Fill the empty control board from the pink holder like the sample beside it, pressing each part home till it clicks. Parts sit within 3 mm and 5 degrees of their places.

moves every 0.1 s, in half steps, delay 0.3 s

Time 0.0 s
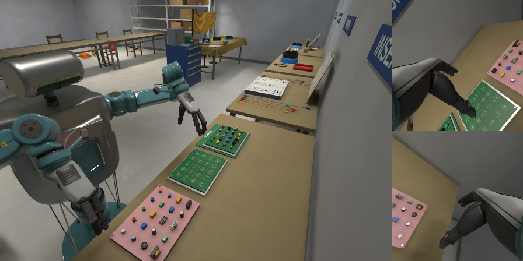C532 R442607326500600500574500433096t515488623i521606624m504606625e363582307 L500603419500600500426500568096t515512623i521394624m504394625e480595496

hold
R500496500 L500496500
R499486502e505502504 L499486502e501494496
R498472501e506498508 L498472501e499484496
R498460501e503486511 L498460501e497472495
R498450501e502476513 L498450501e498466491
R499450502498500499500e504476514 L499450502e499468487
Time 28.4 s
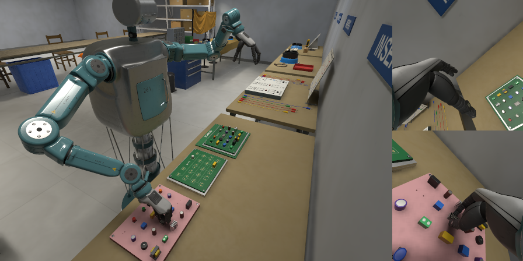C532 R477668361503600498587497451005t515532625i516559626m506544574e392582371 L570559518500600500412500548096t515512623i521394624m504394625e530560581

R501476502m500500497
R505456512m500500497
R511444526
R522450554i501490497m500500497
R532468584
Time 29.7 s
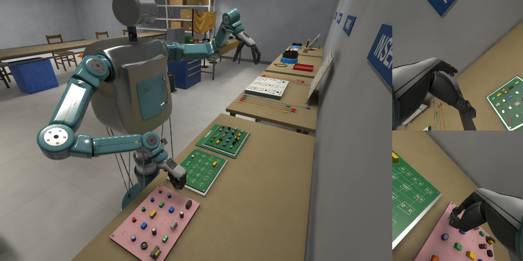C532 R492655398503600498587496451004t515533624i516559626m507544564e405594375 L570559518500600500412500548096t515512623i521394624m504394625e530560581

R540502601e570548555
R539502598e568544559
R535508589e561536557
R529518575e547530553
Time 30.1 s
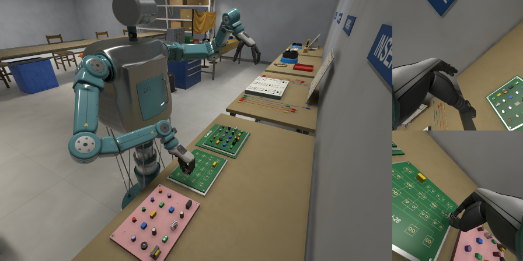C532 R499655416503600498587497451004t515533624i516559626m507545563e420605385 L570559518500600500412500548096t515512623i521394624m504394625e530559581

R519530549501500498500e526522541
R509538526e509516526
R504534509
R499526502
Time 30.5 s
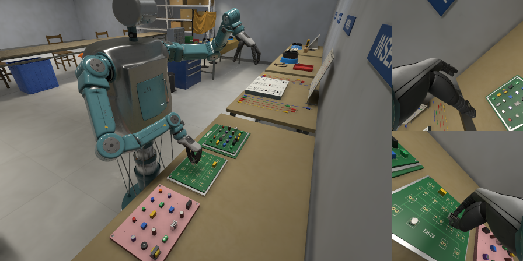C532 R506659434503600498587496451004t515533624i516559626m507545563e430611396 L570559518500600500412500548096t515512623i521394624m504394625e530559581

R500514500500500500500
R500504500
hold
hold
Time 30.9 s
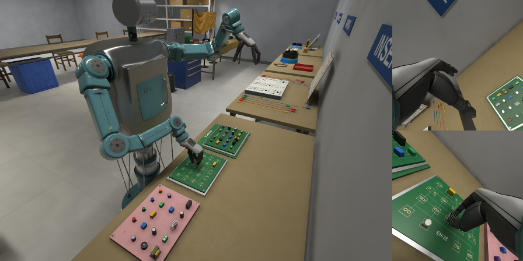C532 R506664436503600498587496451004t515533624i516559626m507545563e430613398 L570559518500600500412500548096t515512623i521394624m504394625e530560581

R500500500499502498500
R499500502497504497500
hold
R498502501
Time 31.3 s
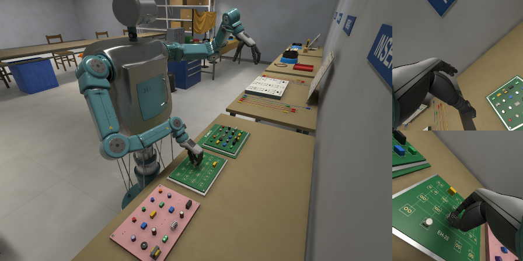C532 R506664436504600498587495451004t515533624i516559626m507545563e430613398 L570559518500600500412500548096t515512623i521394624m504394625e530560581

R498506499
R500508500
R500508500
hold
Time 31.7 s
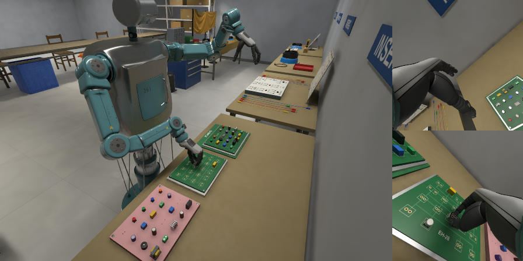C532 R506665436505600497586494450004t515533624i516559626m507545563e430614399 L570559518500600500412500548096t515512623i521394624m504394625e530560581

hold
hold
Rt501505499i501495498
Rt500499500i500499500
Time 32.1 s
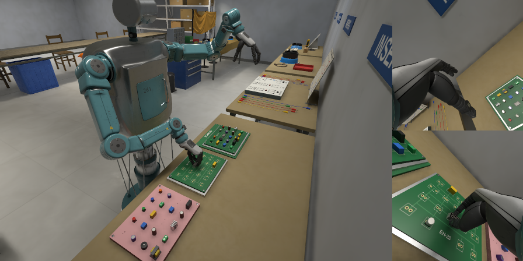C532 R506666436505600497586494450004t515533624i516559626m507545563e429614399 L570559518500600500412500548096t515512623i521394624m504394625e530560581

R500498500i500501500
Rt500499500i500502500
Rt500498500i500502500
Rt500497500i499503500
Rt500496500i499503500
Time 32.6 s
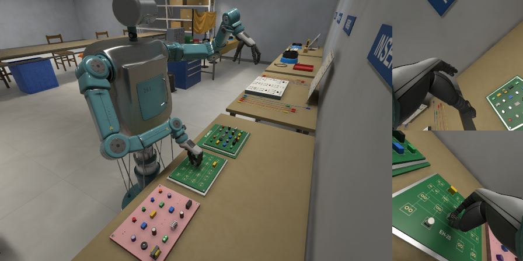C532 R506665436505600497586494450007t515531624i516561626m507545563e429614399 L570559518500600500412500548096t515512623i521394624m504394625e530560581

R500498500t500499500i499504500m500500503
R500488500i500502500m500499506
R499476496m500499504
R489462480m500499506
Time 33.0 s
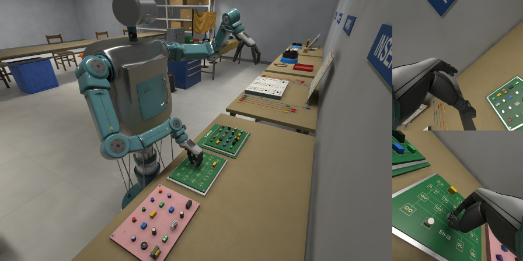C532 R506665436505600497586494450011t515528624i515564626m507545563e429614399 L570559518500600500412500548096t515512623i521394624m504394625e530560581

R477456462m500499505
R464468436m500500505e458468442
R453484416e438458432
R448496406m499500502
